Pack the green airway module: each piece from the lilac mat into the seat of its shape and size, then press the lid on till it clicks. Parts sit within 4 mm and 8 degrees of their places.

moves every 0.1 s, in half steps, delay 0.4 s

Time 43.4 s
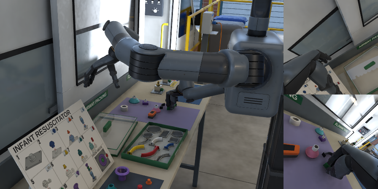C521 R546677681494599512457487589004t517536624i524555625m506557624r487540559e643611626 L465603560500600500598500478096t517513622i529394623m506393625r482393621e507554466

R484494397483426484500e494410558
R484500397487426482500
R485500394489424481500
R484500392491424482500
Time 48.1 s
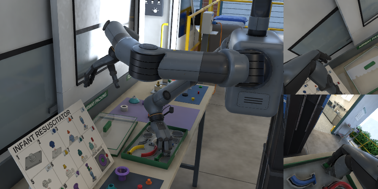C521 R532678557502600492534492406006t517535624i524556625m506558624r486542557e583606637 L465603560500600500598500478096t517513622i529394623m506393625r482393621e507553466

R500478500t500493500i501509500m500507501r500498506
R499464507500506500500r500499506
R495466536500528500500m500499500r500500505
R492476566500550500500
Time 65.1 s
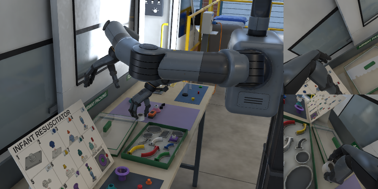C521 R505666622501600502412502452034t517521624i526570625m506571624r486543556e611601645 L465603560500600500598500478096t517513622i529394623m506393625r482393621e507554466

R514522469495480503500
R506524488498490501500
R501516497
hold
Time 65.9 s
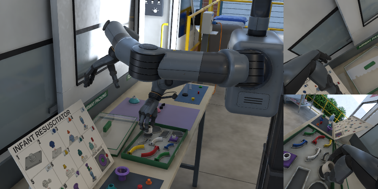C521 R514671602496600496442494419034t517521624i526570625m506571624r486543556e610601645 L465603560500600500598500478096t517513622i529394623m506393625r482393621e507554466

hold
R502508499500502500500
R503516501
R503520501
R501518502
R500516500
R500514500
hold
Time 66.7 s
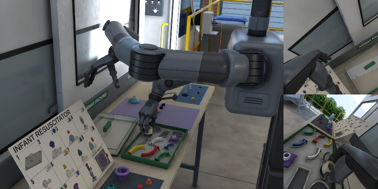C521 R514673602496600496441494419034t517521624i526570625m506571624r486543556e611602645 L465603560500600500598500478096t517513622i529394623m506393625r482393621e507554466

R500502500
hold
hold
R500498500t501513497i499492498m500495498
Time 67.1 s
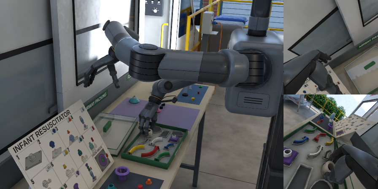C521 R514677602496600496441494419034t517521624i526570625m506571624r486543556e610603644 L465603560500600500598500478096t517513622i529394623m506393625r482393621e507554466

Rt500504500i500497500m500498500
R500498500t500499500i500501500m500501500
Rt500499500
Rt500499500i500502500m500502500
R500498500t500498500i500502500m500503500
R500496500t500495500i501507500m500506500r500499502
R502490499i501507500m500506500r500499505
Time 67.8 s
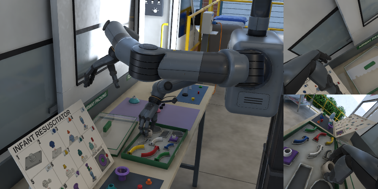C521 R514677602496600496441494419036t516519624i526571625m506572625r486543556e610603644 L465603560500600500598500478096t517513622i529394623m506393625r482393621e507554466

R502480499t500498500m500503500r500499505
R502470504500504500500r500499506
R503468530502520499500r500499505
R506472559502540499500r500499504
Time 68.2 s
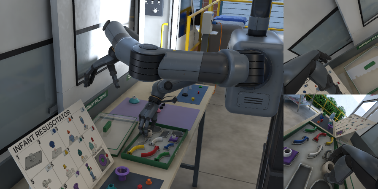C521 R514676602496600496441494419042t516517624i526574625m506576625r486542557e610603644 L465603560500600500598500478096t517513622i529394623m506393625r482393621e507554466

R510486582500554500500r500500503
R512496594500564500500
R510500599500568500500r500500501
R509500598500566500500i500499500
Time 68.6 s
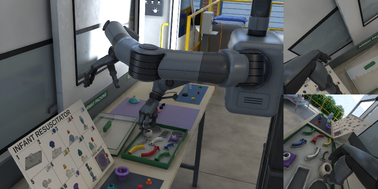C521 R514671604496600497436495423048t516514624i526579625m506579625r487541564e613600645 L465603560500600500598500478096t517513622i529394623m506393625r482393621e507554466

R509500598502566499500
R508500600502568499500
R508500600502568499500
R510502595502564499500
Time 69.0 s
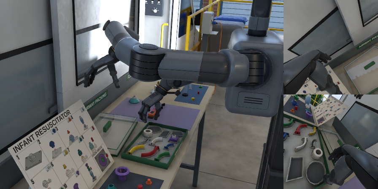C521 R516669624495600498409495458048t516514624i526579625m506579625r487541567e625598645 L465603560500600500598500478096t517513622i529394623m506393625r482393621e507554466

R507504581502556499500
R505510562502544499500
R502516537500526500500
R501520517500512500500
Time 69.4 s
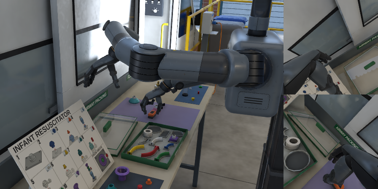C521 R518668645495600500400495506048t516514624i526578625m506579625r487540567e632605637 L465603560500600500598500478096t517513622i529394623m506393625r482393621e507554466

R500514504
hold
hold
hold
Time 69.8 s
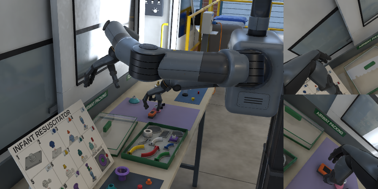C521 R520670659496600501407496537048t516514624i526578625m506579625r487540567e631612631 L465603560500600500598500478096t517513622i529394623m506393625r482393621e507554466

hold
R500514500t500505500i499493500m500495500
R502530499
R502530499t500505500i499493500m500495500
R500520500t500505500i499492500m500495500
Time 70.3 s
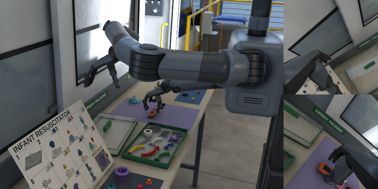C521 R520672660496600502408496539048t516514624i526578625m506579625r487540567e631613630 L465603560500600500598500478096t517513622i529394623m506393625r482393621e507554466

R500512500502500499500t500505500i499492500m500495500
Rt500505500i499492499m500495500
Rt500505500i499492499m500495500
Rt501500500i500497499m500495500
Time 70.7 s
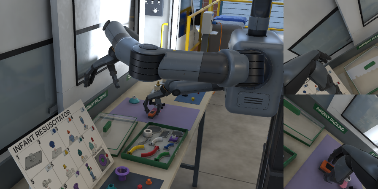C521 R520677660496600502408496539038t516519624i526572625m506574625r487540567e630615629 L465603560500600500598500478096t517513622i529394623m506393625r482393621e507554466

Ri500498499m500495499
Rt501504499i500496499m500499499
Rt501512498i499494499m500498499r500500499
Rt501518496i499492498m500496498r500500497
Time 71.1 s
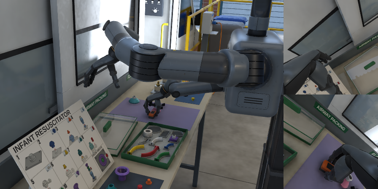C521 R520678660496600503408496539028t516522624i525565625m506568625r487540567e630615629 L465603560500600500598500478096t517513622i529394623m506393625r482393621e507554466

Rt501520495i499489497m500493498
Rr500500497
R500496500t502518496r500500497
R502488499r500500497
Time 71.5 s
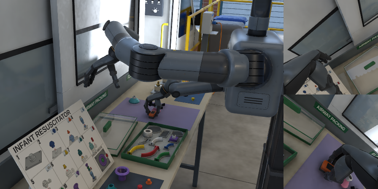C521 R520678660496600502408496539027t517522624i525564625m506566624r487540567e630615629 L465603560500600500598500478096t517513622i529394623m506393625r482393621e507554466

R501476497r500500497
R503464488
R509456472m500493497r500500497
R515464444
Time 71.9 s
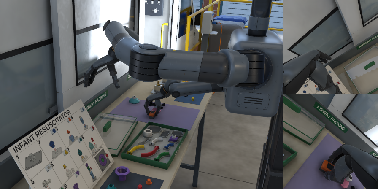C521 R520678660496600502408496539025t515524624i525564625m506566625r487540563e630615629 L465603560500600500598500478096t517513622i529394623m506393625r482393621e507554466

R520476417
R522488403t503518496r500501498
R523494400501498502500
R524500402
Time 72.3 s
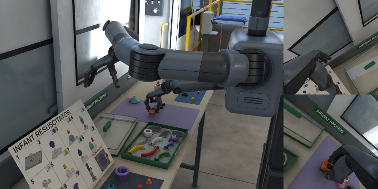C521 R521671657496600503408496539025t515523624i525564625m506566625r487540560e632614629 L465603560500600500598500478096t517513622i529394623m506393625r482393621e507554466

R526502401r500502499
R524500402
R523500405
R519504420
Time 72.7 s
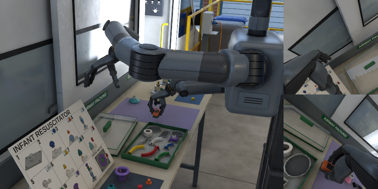C521 R525668638496600503408495538025t516523624i525564625m506565624r487541557e639617621 L465603560500600500598500478096t517513622i529394623m506393625r482393621e507554466

R516508437
R511512457
R507516477
R503512492498498501500
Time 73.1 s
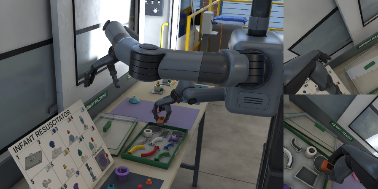C521 R531668617496600503408495538025t516523624i525564625m506565624r486543556e645620610 L465603560500600500598500478096t517513622i529394623m506393625r482393621e507554466

hold
hold
R500500500
hold
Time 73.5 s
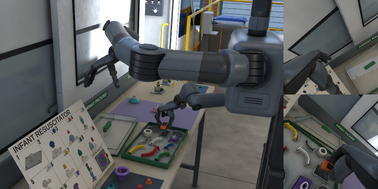C521 R533671607496600503408495538025t516523624i525564625m506565624r486543556e647621604 L465603560500600500598500478096t517513622i529394623m506393625r482393621e507554466

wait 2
R502508499500502500500
R502518499501504502500
R502522499
R502520499
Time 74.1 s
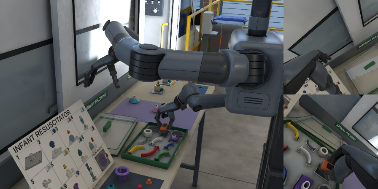C521 R533671607495600502407495538025t516523624i525564625m506565624r486543556e647621604 L465603560500600500598500478096t517513622i529394623m506393625r482393621e507554466

R500516500
R500514500
hold
hold
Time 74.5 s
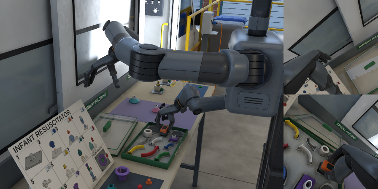C521 R533675607495600503408494539025t516523624i525564625m506565624r486543556e648622602 L465603560500600500598500478096t517513622i529394623m506393625r482393621e507554466

hold
Rt501509498i500494498m500497499
Rt501500500i500499500m500499500
Rt500499500i500501500m500501500
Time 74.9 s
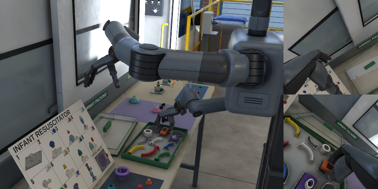C521 R533677607495600503408494539025t516523624i525564625m506565624r486543556e647622601 L465603560500600500598500478096t517513622i529394623m506393625r482393621e507553466

R500498500t500499500i500502500m500502500
Rt500499500i500502500m500503500
Rt500498500i500503500m500503500
R500496500t500494500i501510500m500506500r500498504
R500492500t500496500i501508499r500497506
R500480500t501500500m500504500r500498507
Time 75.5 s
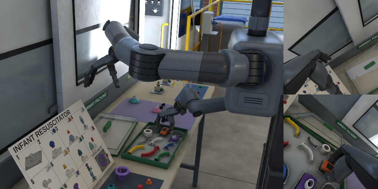C521 R533677607495600503408494539029t516521624i525566626m506567624r486543556e647622601 L465603560500600500598500478096t517513622i529394623m506393625r482393621e507554466

R501468506r500499506e501494517
R498466532498498496500r500500505
R492470562497496493500t500501500
R488482586496494491500
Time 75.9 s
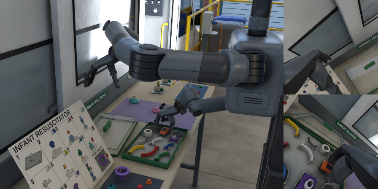C521 R533676607495600503408494539040t516517624i526573625m506572624r487541559e647622602 L465603560500600500598500478096t517513622i529394623m506393625r482393621e507554466

R487494597495494489500i500499500
R488498601496492491500
R488498601499492494500
R490498600501492497500
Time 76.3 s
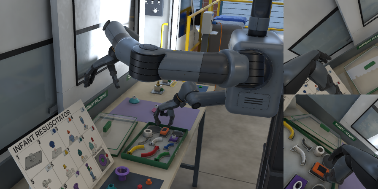C521 R533669613497600502408497538039t517519624i526575625m506574624r487540566e646620609 L465603559500600500598500478096t517513622i529394623m506393625r482393621e507554466

R490498600500492500500
R490498600501494502500
R490498600502494504500
R490500600502492508500
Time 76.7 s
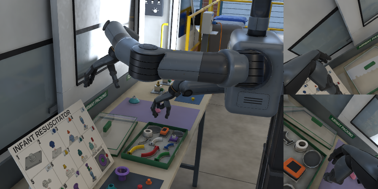C521 R530669634503600499405504532039t517519624i526574625m506574624r487540566e641614623 L465603560500600500598500478096t517513622i529394623m506393625r482393621e507554466

R491500597502492510500
R493498583504494509500
R495500564503496507500
R496504544503498505500
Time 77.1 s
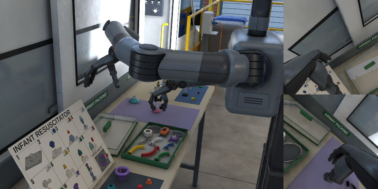C521 R528668656503600500404503527039t517519624i526574625m506574624r487540566e637608633 L465603560500600500598500478096t517513622i529394623m506393625r482393621e507554466

R498506528502498504500
R500502513
hold
hold
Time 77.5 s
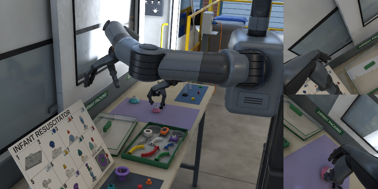C521 R526668674496600502403496522039t517519624i526574625m506574624r487540566e633603639 L465603560500600500598500478096t517513622i529394623m506393625r482393621e507554466

hold
hold
hold
R501518497498500501500t500504500i500498500m500497500
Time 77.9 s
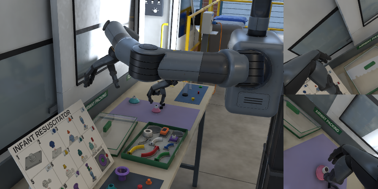C521 R525669678494600502402494521039t517519624i526574625m506574624r487540566e632602640 L465603560500600500598500478096t517513622i529394623m506393625r482393621e507554466

R501532497t500506500i500495500m500495500
R501532497
R500520500t500505500i500495500m500495500
R499510498t500505500i500495500m500495500
Rt500505500i500495500m500495500
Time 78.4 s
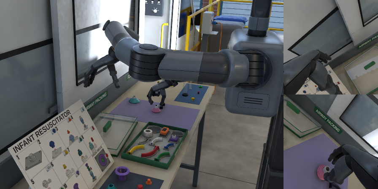C521 R526671677494600501403494521036t517521624i526573625m506572624r487540566e632603639 L465603560500600500598500478096t517513622i529394623m506393625r482393621e507554466

Rt500505500i500495500m500495500
Rt500505500i500495500m500495500
Rt500505500i500495500m500495500
Rt500500499i500495500m500500499
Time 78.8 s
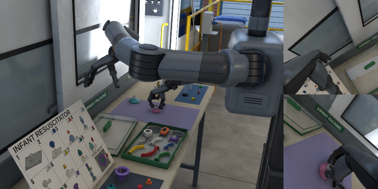C521 R526675677494600501403494521023t517527624i525566625m506566625r487540566e631605638 L465603560500600500598500478096t517513622i529394623m506393625r482393621e507554466

Ri500495500m500500499
Rt500506498i500499499m500497499
Rt501513498i500498499m500494499r500500498
Rt501513498r500500497
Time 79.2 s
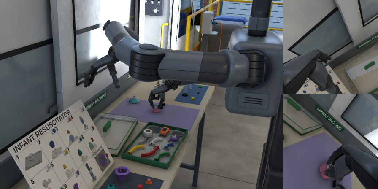C521 R525675677494600501403494521015t517530624i525561625m506562625r487540566e631605638 L465603560500600500598500478096t517513622i529394623m506393625r482393621e507554466

R500498500t501514497i500496499m500493498
R500490500i500495498m500492496r500500497
R501476497m500491496r500500497
R507460481500496500500e521474508
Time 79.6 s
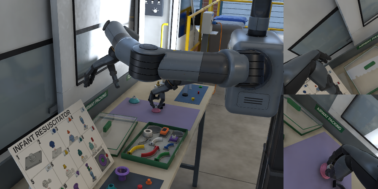C521 R525675677494600502403494521013t517532624i525560625m506563625r487540565e631605638 L465603560500600500598500478096t517513622i529394623m506393625r482393621e507554466

R514454460500490500500r500500497
R525464431500482500500
R533480407500476500500t501514495i500495498m500490496r500501497
R537492396500472500500t501515495i500494498
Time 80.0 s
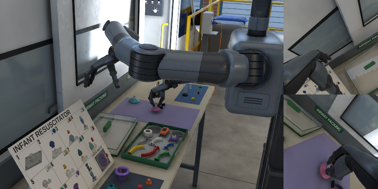C521 R526671676494600501402494521012t517533624i525559624m506563625r487540562e632604639 L465603560500600500598500478096t517513622i529394623m506393625r482393621e507554466

R537498396498472501500t501516494m500489495r500501498
R537500396497472499500t501516495r500501498
R536500394499472498500
R536500394500472500500t501515495r500501499
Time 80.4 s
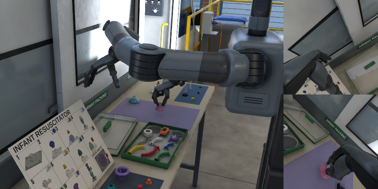C521 R530665663494600501401494509012t517533624i525559624m506563625r487541559e641597638 L465603560500600500598500478096t517513622i529394623m506393625r482393621e507553466

R536500394498472501500
R537500396497472499500
R536500399499472498500
R530502410499476498500
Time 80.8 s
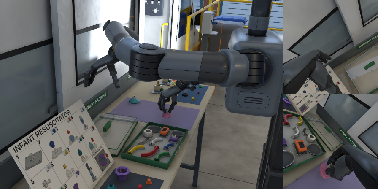C521 R539665638494600500401494486011t517533624i525559624m506563625r486542556e650593635 L465603560500600500598500478096t517513622i529394623m506393625r482393621e507553466

R526506428498480501500
R518514454498488501500
R509518473499494498500
R504512489499496498500
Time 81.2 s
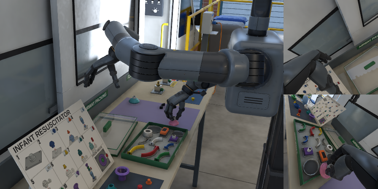C521 R547665616495600499406495466011t517533624i525559624m506563625r486543556e655590633 L465603560500600500598500478096t517513622i529394623m506393625r482393621e507553466

R501504497
hold
hold
hold
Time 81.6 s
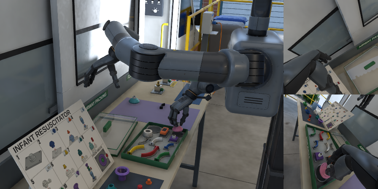C521 R550668607495600498409495459011t517533624i525559624m506563625r486543556e656591631 L465603560500600500598500478096t517513622i529394623m506393625r482393621e507553466

Rt500515495m500488494
R500502500501500502500
R501508502505502506500
R503516501509502509500
R504520498507502506500
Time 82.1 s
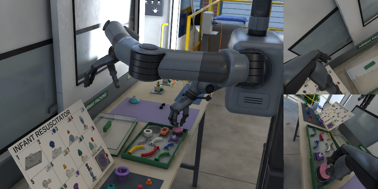C521 R550668607495600498409495458011t517533624i525559624m506563625r486543556e656590631 L465603560500600500598500478096t517513622i529394623m506393625r482393621e507553466

R503518496
R500516500
R500514500
R500508500
